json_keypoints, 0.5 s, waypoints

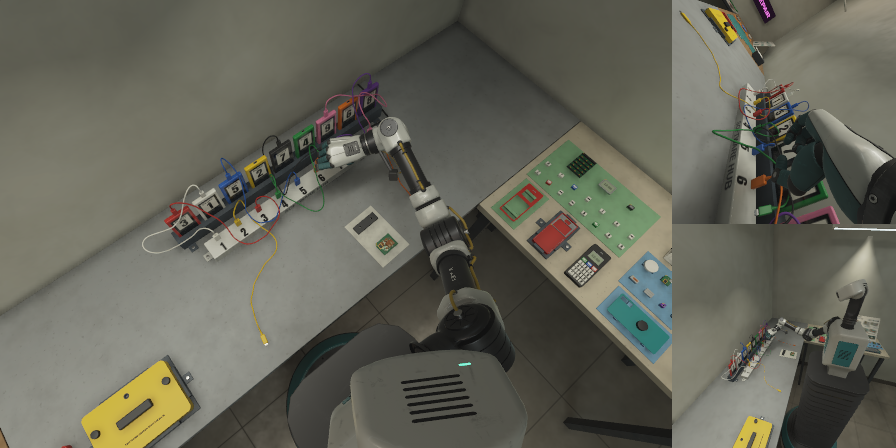R 577 -306 130, 47 36 -81, 13 88 46, 8, tips 18 30 106, 18 64 107, 6 43 74, -10 40 66, -22 39 60. Base. Camera 100 37 1143, 29 -24 -93, -62 -78 1
{"arm": {"points": [520.7, -349.3, 227.0, 574.8, -318.5, 123.4, 578.4, -293.5, 136.6], "thumb": [17.7, 30.0, 106.2], "index": [18.0, 63.6, 107.4], "middle": [6.2, 43.2, 74.4], "ring": [-9.7, 40.5, 66.0], "little": [-21.6, 39.0, 59.9]}, "base": [0.0, 0.0, 0.000]}

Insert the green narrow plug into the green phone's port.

{"arm": {"points": [556.9, -331.2, 184.5, 596.7, -297.1, 75.7, 602.4, -273.5, 88.6], "thumb": [17.7, 30.3, 106.4], "middle": [6.1, 43.4, 73.9], "ring": [-9.6, 40.5, 65.3], "little": [-21.4, 39.0, 60.0]}, "base": [0.0, 0.2, 0.000]}
